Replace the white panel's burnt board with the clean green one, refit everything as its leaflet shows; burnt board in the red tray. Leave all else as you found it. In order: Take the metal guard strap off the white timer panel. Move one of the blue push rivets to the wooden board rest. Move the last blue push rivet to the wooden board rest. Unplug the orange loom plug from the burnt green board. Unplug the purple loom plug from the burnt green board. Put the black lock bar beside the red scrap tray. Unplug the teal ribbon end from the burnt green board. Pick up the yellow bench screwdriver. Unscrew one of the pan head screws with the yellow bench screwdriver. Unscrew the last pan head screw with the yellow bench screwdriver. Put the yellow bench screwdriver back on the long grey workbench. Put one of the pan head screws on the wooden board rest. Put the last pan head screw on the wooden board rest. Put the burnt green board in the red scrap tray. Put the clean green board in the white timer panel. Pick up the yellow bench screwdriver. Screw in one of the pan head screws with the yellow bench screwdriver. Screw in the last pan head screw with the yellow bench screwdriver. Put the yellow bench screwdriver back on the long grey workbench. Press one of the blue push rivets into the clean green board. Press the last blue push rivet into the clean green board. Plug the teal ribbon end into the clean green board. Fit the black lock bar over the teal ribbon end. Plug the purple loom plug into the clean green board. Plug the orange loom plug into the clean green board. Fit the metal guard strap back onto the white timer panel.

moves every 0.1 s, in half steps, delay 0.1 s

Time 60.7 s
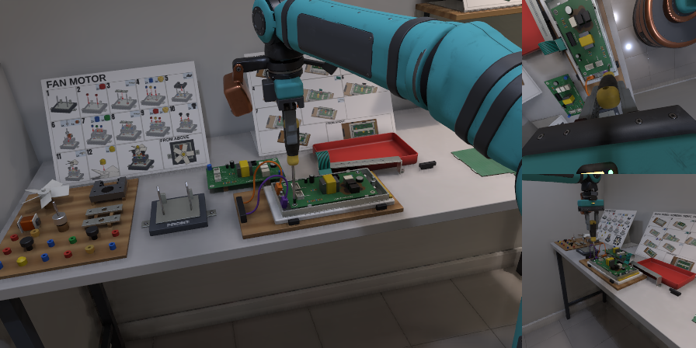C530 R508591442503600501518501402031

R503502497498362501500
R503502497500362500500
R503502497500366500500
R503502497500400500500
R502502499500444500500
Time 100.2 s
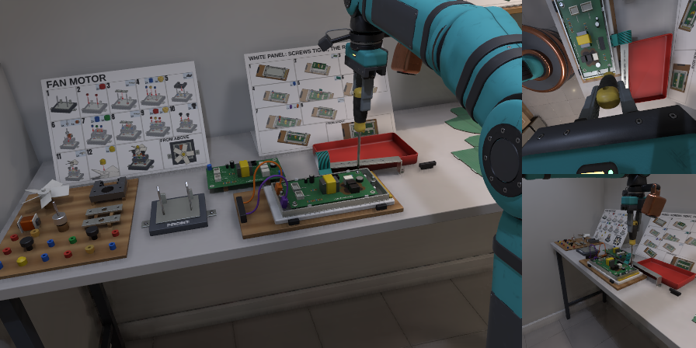C530 R549589472497600500490500600031

R501498496498634501500
R501504496500600500500
R499512498
R499512498500484500500
R502506499500424500500
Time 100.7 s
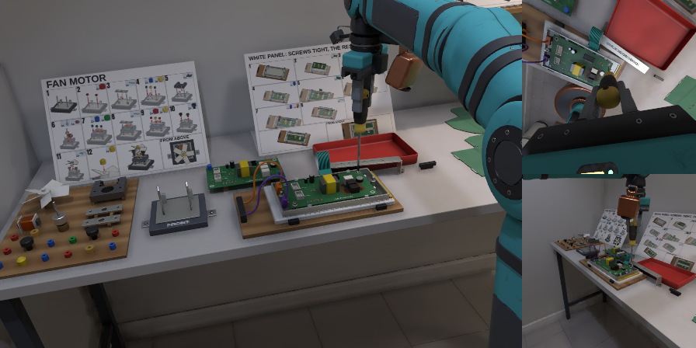C530 R549590472498600501567501574031

R502502499500384500500
R502500499500368500500
R500500500500364500500
R500500500500362500500
R500500500500362500500
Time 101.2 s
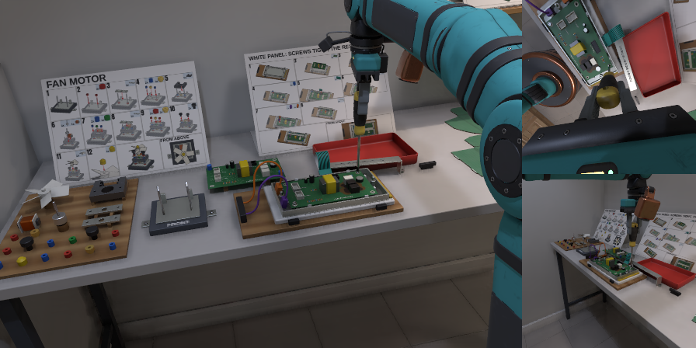C530 R549591472497600499499500600031

R498500499500362500500
R498500499500362500500
R498500499500362500500
R499500498499362502500
R499500498499362502500
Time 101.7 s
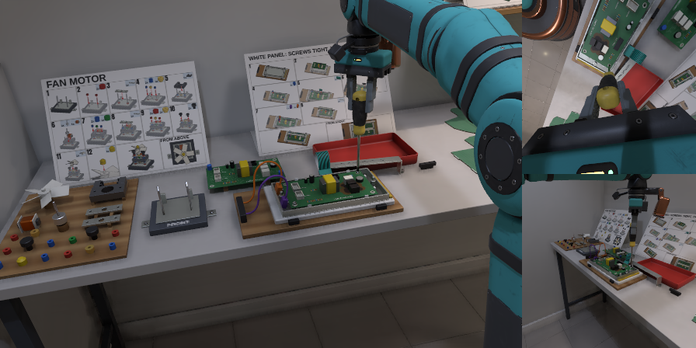C530 R549591473499600497414501551031

R499500496501362502500
R496500495500362500500
R498500494500362500500
R499500496498364501500
R501500496499364502500
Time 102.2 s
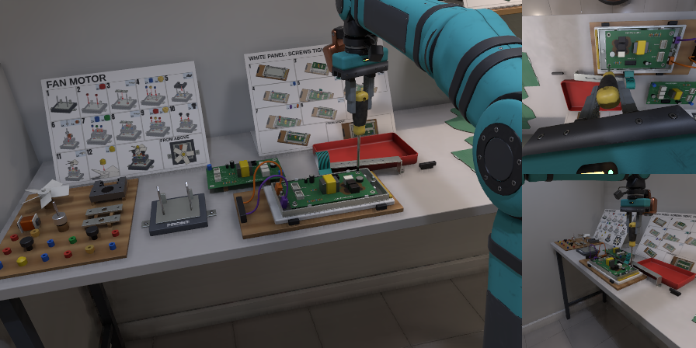C530 R548591472502600498412501453031

R501500496499362502500
R501500496498362501500
R501500496498362501500
R501500496498364501500
R503500495498362501500
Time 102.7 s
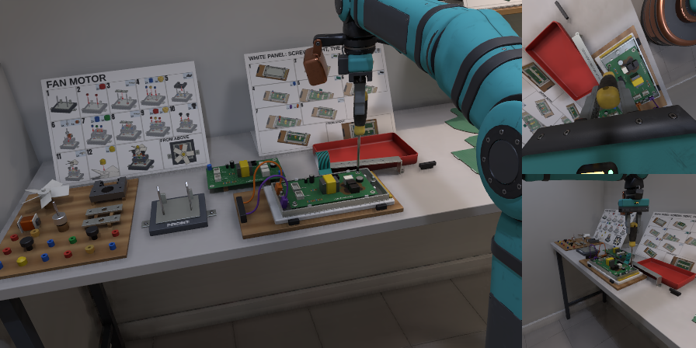C530 R548591472503600501494501400031

R503500495498362501500
R503500495498364501500
R503500495500392500500
R501500496500436500500
hold
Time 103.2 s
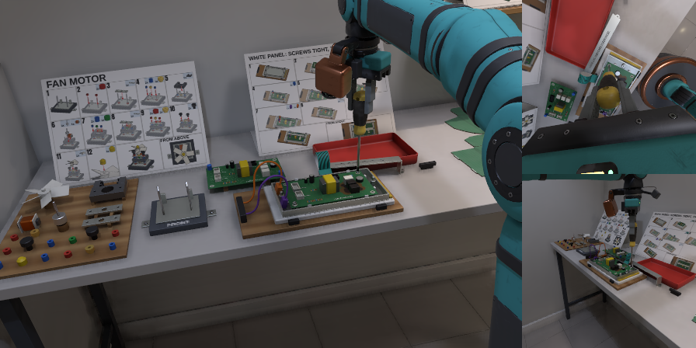C530 R549591471501600503580501440031

hold
hold
R501500498498500501500
R501492498
R501484498498508501500
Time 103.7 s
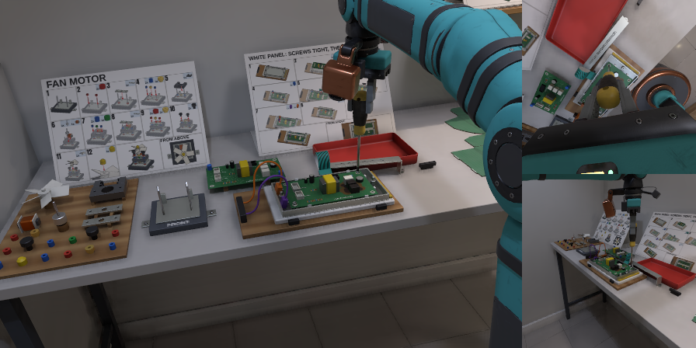C530 R549591471501600503586501450031

R501482498498546501500
R501486498500590500500
R500494500500622500500
R500496500502634499500
R500498500502636499500
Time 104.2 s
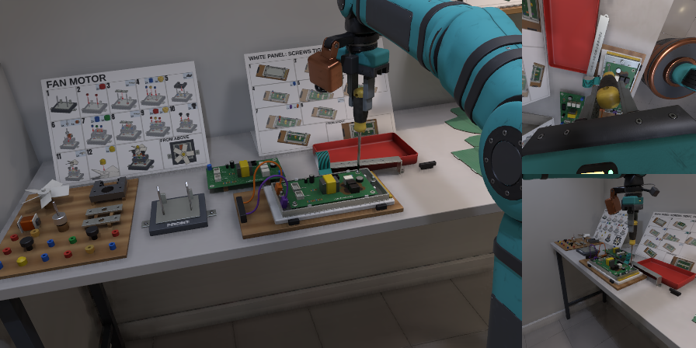C530 R549589472502600501550500413031

R500498500502636499500
R500498500501636502500
R501496502501636502500
R502496501500636500500
R502498499500636500500
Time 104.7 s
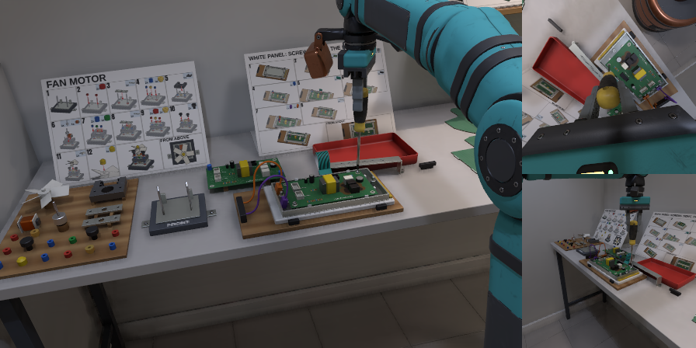C530 R548589472502600499453500412031

R502498499500636500500
R503496497500638500500
R504496499499638498500
R503496497499638498500
R503496497499636498500
